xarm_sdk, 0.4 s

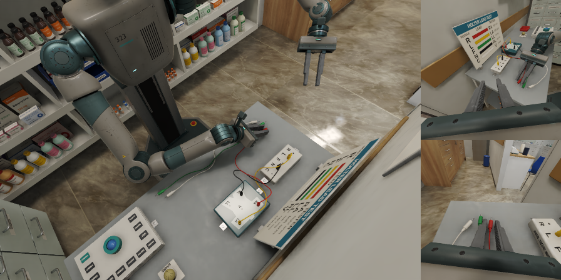R 535 229 17, 15 79 -59, 98 -19 0, 22. L 586 422 198, 50 -65 -57, -79 -61 0, 32. Base. Camera 840 -233 874, -44 26 -86, 66 74 -11
right.set_servo_cartesian([535.0, 229.2, 16.8, 179.8, -53.7, 79.4])
right.set_gripper_position(145)
left.set_servo_cartesian([586.3, 421.7, 198.0, 179.9, -54.9, -52.2])
left.set_gripper_position(215)
base.move(0.0, 0.0, 0.0)

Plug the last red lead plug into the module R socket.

right.set_servo_cartesian([535.4, 228.8, 16.7, 179.8, -53.7, 79.3])
right.set_gripper_position(0)
left.set_servo_cartesian([586.3, 421.8, 197.8, 179.8, -54.9, -52.2])
